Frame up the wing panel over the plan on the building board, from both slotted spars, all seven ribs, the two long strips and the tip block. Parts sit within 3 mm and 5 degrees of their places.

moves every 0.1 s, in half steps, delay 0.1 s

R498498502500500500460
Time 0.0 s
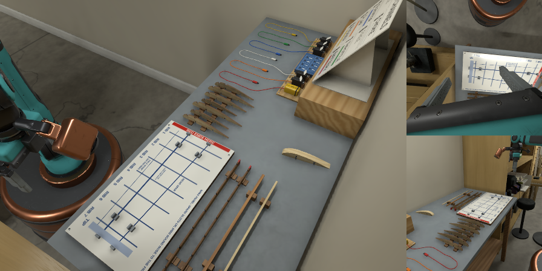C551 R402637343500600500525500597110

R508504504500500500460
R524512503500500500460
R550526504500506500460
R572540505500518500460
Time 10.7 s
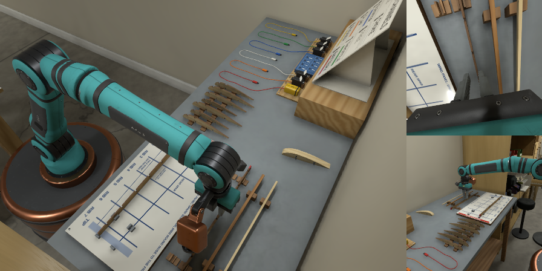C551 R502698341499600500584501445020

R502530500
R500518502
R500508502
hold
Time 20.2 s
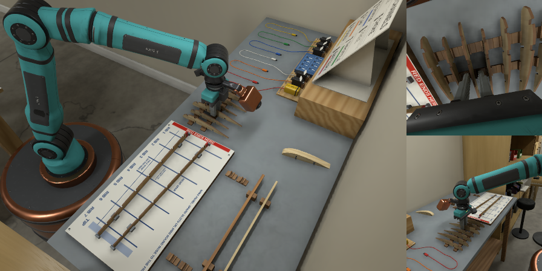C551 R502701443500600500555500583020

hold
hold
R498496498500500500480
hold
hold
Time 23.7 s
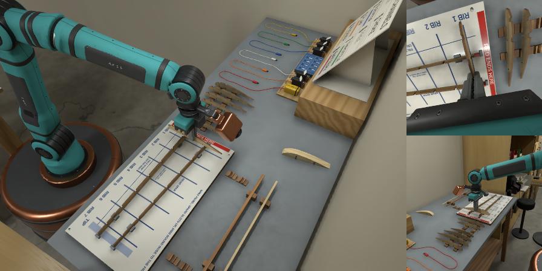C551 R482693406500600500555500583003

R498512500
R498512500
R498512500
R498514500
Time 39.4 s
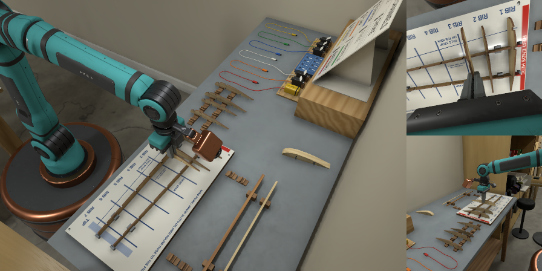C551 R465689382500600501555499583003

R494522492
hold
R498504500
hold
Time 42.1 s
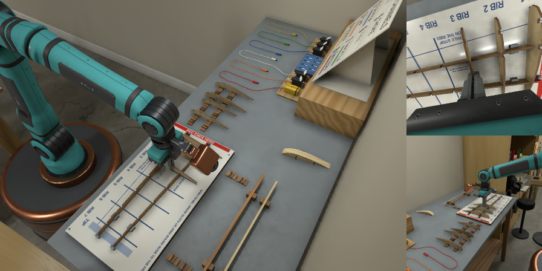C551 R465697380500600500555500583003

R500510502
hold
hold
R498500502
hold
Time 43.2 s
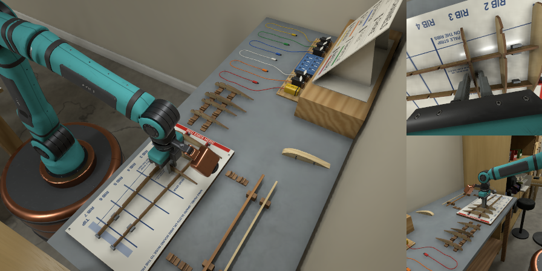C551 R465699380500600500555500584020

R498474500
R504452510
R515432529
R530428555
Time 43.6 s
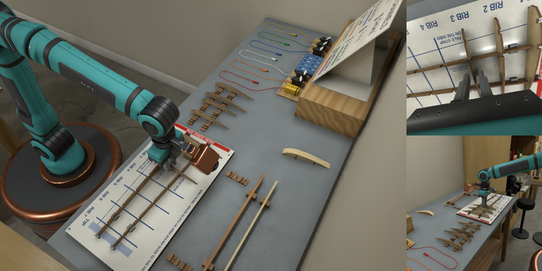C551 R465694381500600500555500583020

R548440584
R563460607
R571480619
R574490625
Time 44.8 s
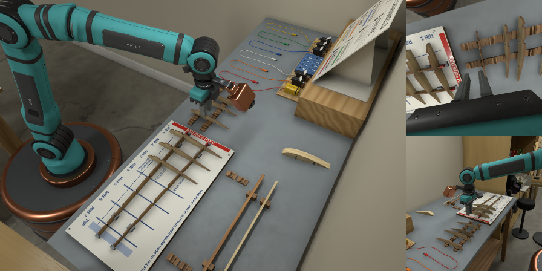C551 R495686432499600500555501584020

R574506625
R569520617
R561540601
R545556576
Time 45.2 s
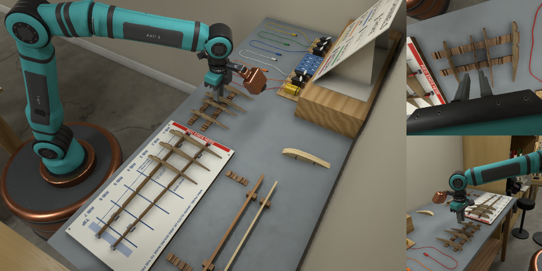C551 R506688451499600500555501584020

R526562547
R511556522
R502544508
R498532502
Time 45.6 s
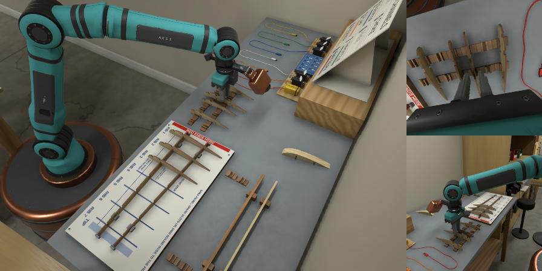C551 R511698459499600500555500584020

R498520500500500498500
R498510500
hold
R498500498
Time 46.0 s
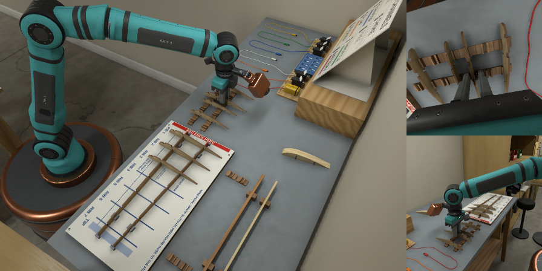C551 R511701459500600500555500584020

hold
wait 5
R498496496
hold
hold
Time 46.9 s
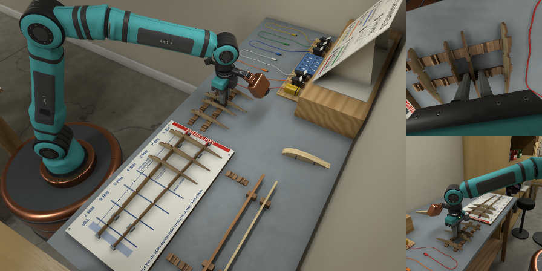C551 R511701459500600500555500584020

hold
hold
R498498498500500500480
hold
hold
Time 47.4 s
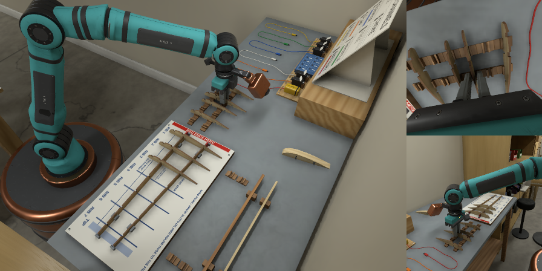C551 R511701458500600500555500584005

hold
R498490500
R498476500
R494452494
R487424483
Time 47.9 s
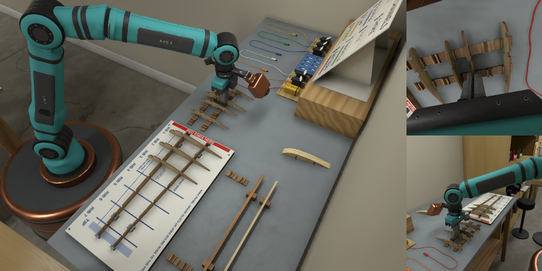C551 R511700458500600500555500584003

R472410459
R455414428
R435434401
R425460379
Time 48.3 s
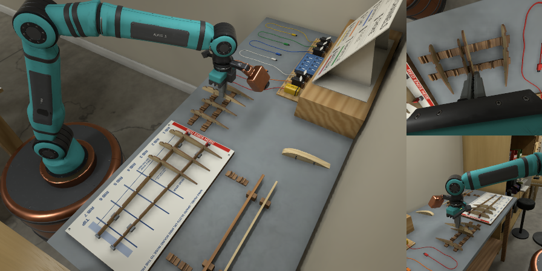C551 R507688452500600500555500584003

R418478372
R416490368
R414494368
R414496368
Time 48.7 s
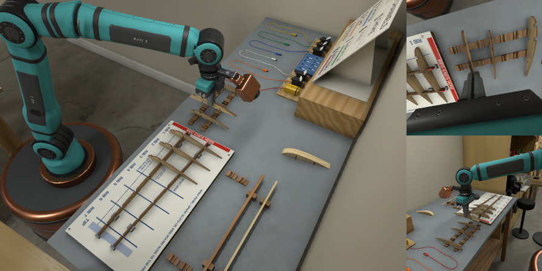C551 R497684435500600500555499584003

R414498368
R414498368
R416498368
R416498368
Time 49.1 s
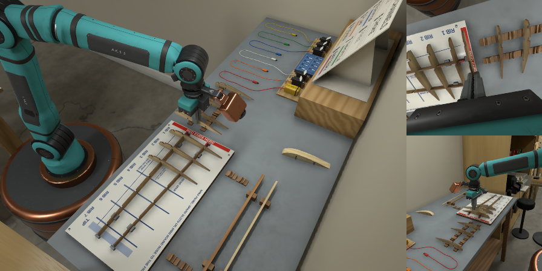C551 R483684412500600500555499584003

R416498368
R416498368
R414500368
R416502368
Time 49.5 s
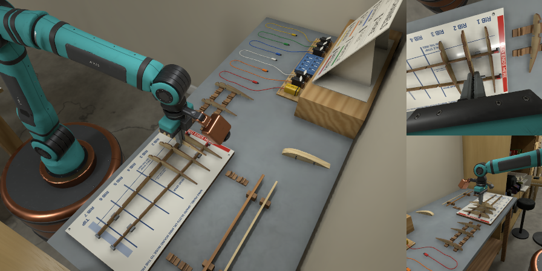C551 R472684394500600501555499584003

R418512374
R429528389
R444540414
R466542447
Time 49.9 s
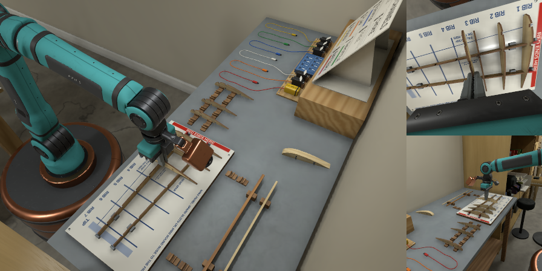C551 R458687372501600501555499584003

R483536475
R494524492
hold
hold
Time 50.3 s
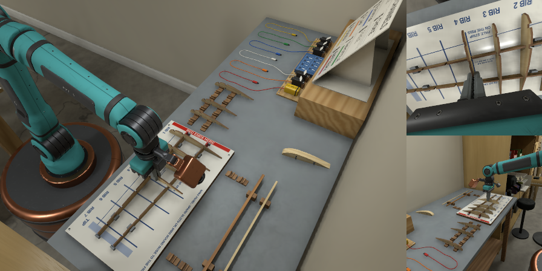C551 R455692367500600500555500584003

R498500502
hold
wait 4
R500498504
hold
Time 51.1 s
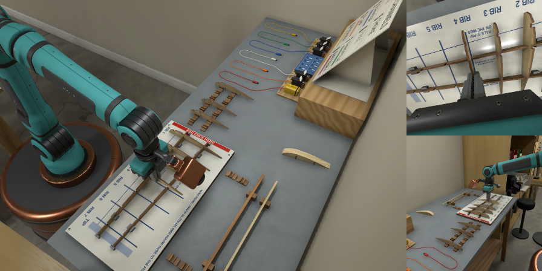C551 R455693367500600500555500584003

hold
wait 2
R498500502
R500504502
R500508502
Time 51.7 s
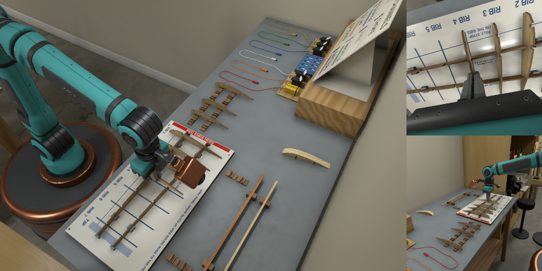C551 R456693368500600500555500584003

R500512500
R498512500
R498512500
R498512502
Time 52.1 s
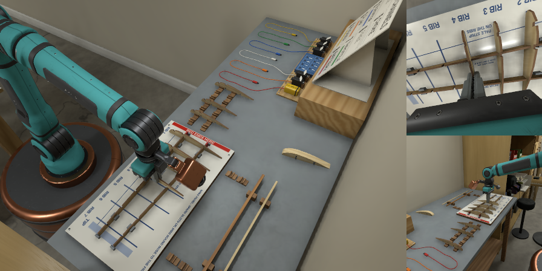C551 R456695368500600500555500584003

R498512502
R500514502
R500514502
R500512502
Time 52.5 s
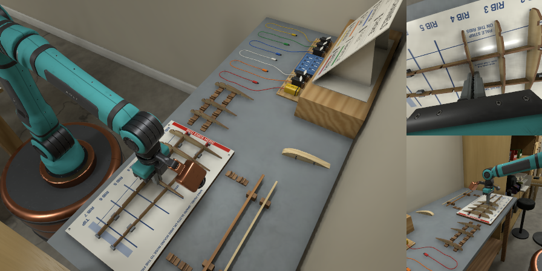C551 R456697368500600500555500584003

R498506502
hold
hold
R498500502500502500517
hold
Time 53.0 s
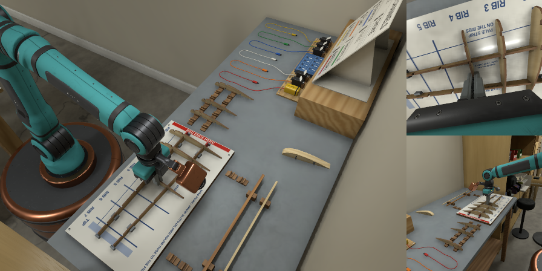C551 R456699368500600500555500584003

hold
hold
R498488502
R498470502
R505450512
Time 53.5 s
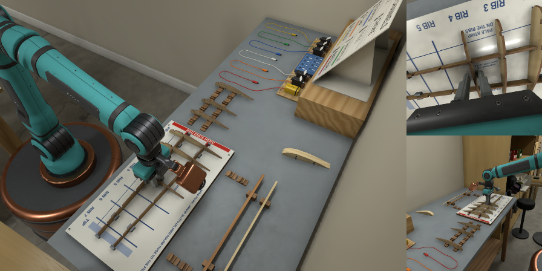C551 R456698368500600500556500583020

R520430535
R539430564
R558444595
R571464617
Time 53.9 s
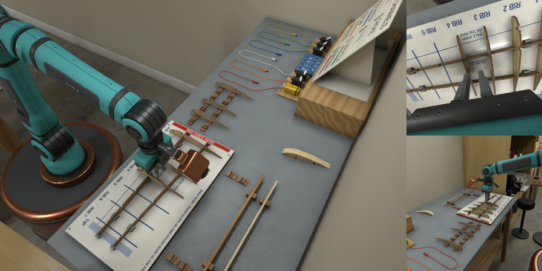C551 R460688375500600500556500583020

R578482629
R580492633
R580496635
R580498635
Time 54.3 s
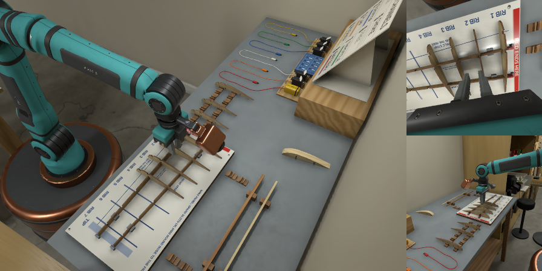C551 R471686392500600499556501583020

R580498635
R580498635
R582498634
R582498634
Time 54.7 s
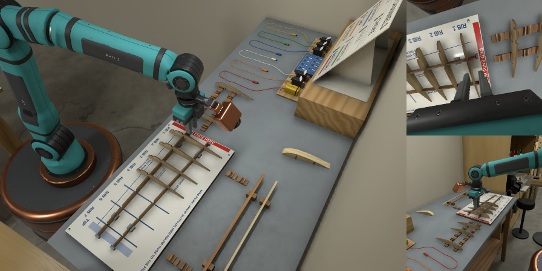C551 R483686412500600499556501583020

R582498634
R582500634
R580498635
R580498633
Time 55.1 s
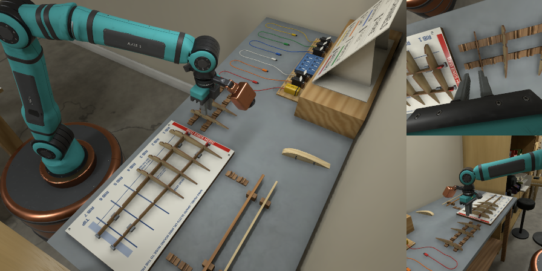C551 R496686433500600499556501583020

R580498633
R580500633
R580504633502498498500
R578514629
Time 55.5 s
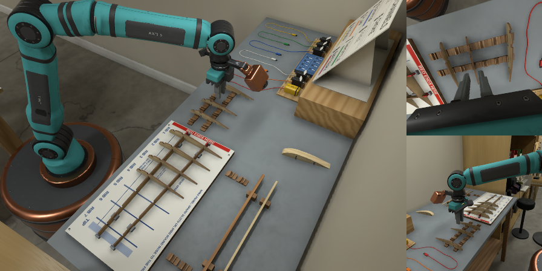C551 R510686456500600499556501583020

R571534617
R558550595
R537562562
R517560531
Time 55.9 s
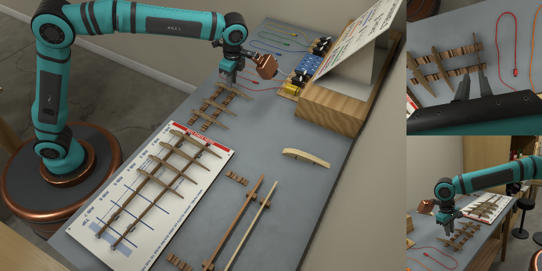C551 R519692471500600500555500584020

R505550512
R500538502
R498526500
hold
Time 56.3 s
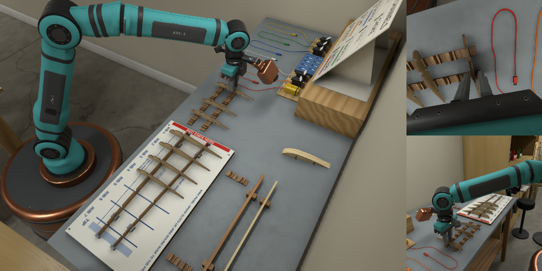C551 R520700474500600500555500584020

R498504498500500500500
hold
hold
hold
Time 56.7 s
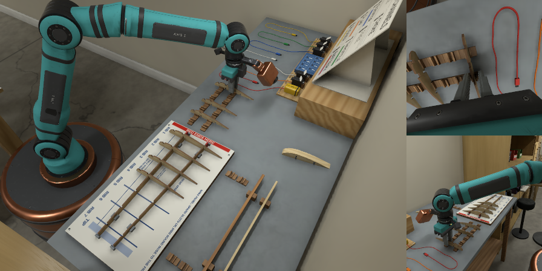C551 R520701474500600500555500584020

hold
R498496496
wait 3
R498496498
hold
hold
R498496498500500500480
hold
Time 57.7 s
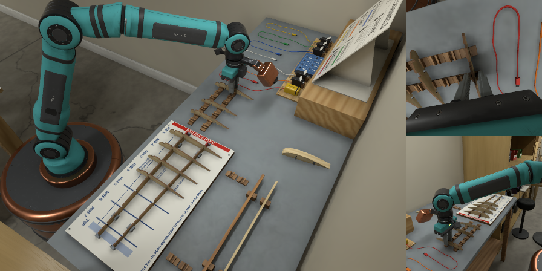C551 R520701474500600500555500584020

hold
hold
R498490500
R498476500
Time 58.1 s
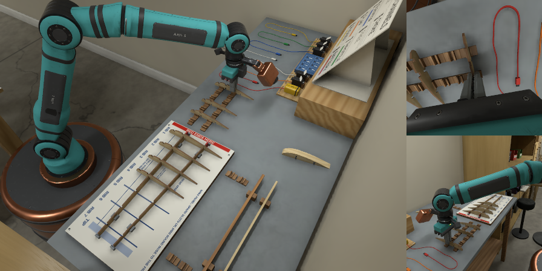C551 R520701473500600500555500584003

R494452494
R487424485
R472410461
R455416430
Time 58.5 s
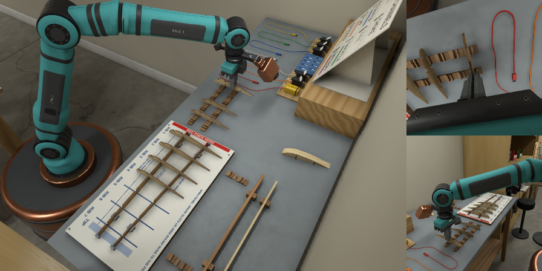C551 R519692472500600500555500584003

R438434403
R425458383
R418478374
R416490372
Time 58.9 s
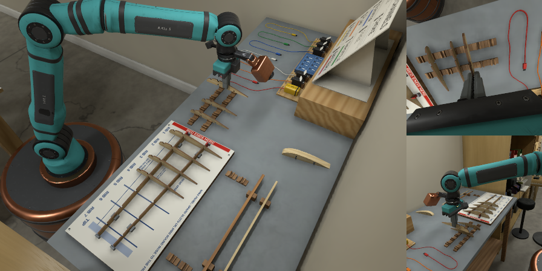C551 R511685458500600500555500584003

R414494370
R414496370
R414498368
R414498368
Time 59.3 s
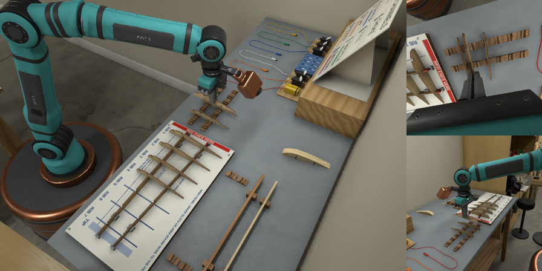C551 R497684436500600500555499584003

R414498368
R414496370
R414496370
R416496370
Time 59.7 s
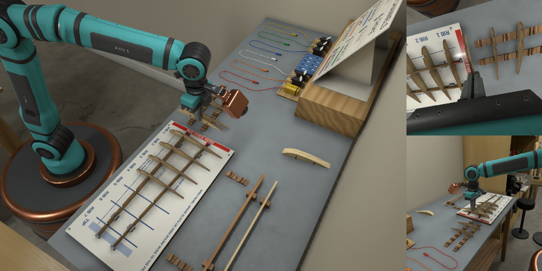C551 R486684418500600501555499584003

R416498370
R416498370
R414498370
R414498370
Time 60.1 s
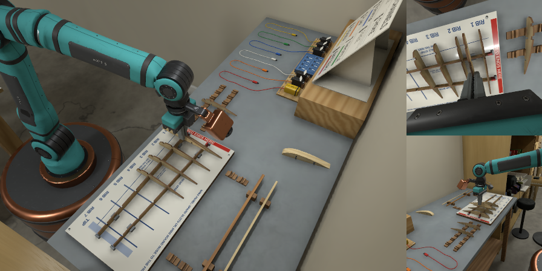C551 R473684398500600501555499584003

R414496370
R416498372
R416500372
R416504372
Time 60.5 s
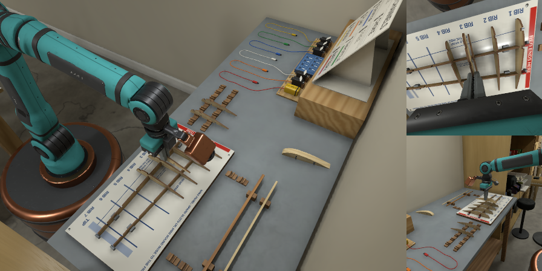C551 R461684378500600501555499584003

R420514377
R431530393
R446542420
R468544451
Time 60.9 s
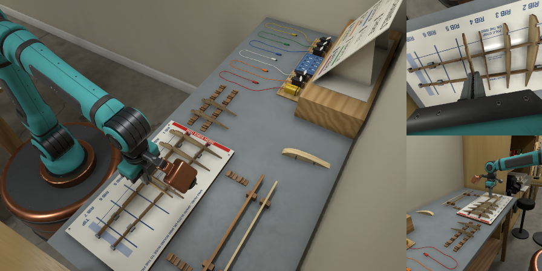C551 R449687359501600501555499584003

R483536477
R494524492
hold
hold
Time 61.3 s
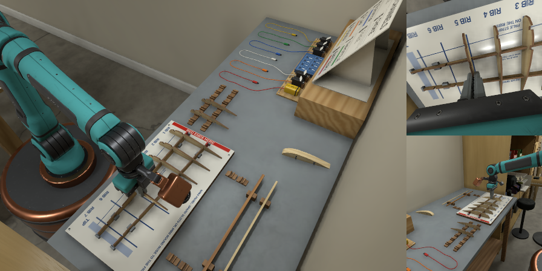C551 R446693355500600500555500584003

hold
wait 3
R500498504
R500498506
hold
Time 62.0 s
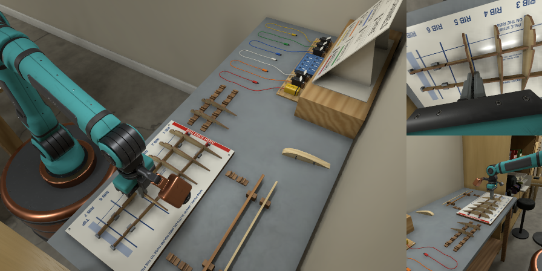C551 R447693355500600500555500584003

hold
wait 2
R498502502
R500506502
R500510502
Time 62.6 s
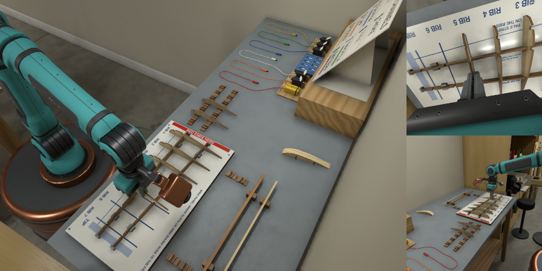C551 R447693355500600500555500584003

R500510502
R500512502
R498512502
R498512502
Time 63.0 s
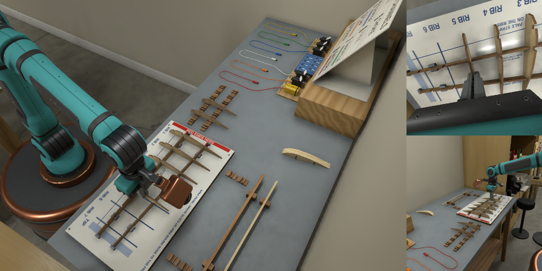C551 R447695355500600500555500584003

R498512502
R500510502
R500512502
hold
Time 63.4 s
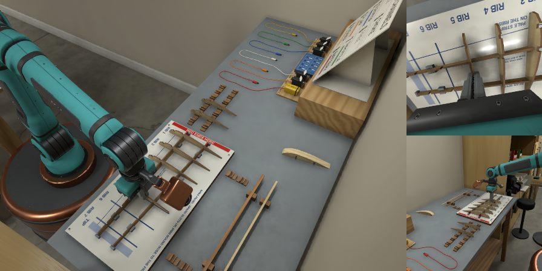C551 R447697355500600500555500584003

R498504502
R498500502
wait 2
R498500502500500500517
hold
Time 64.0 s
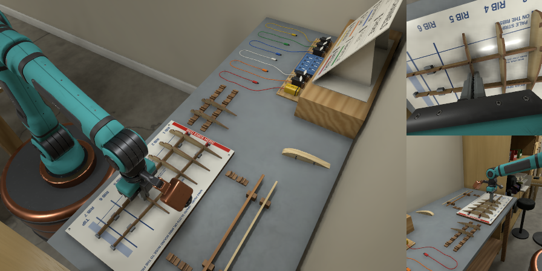C551 R447699355500600500555500584003

hold
hold
R498490502
R498474502
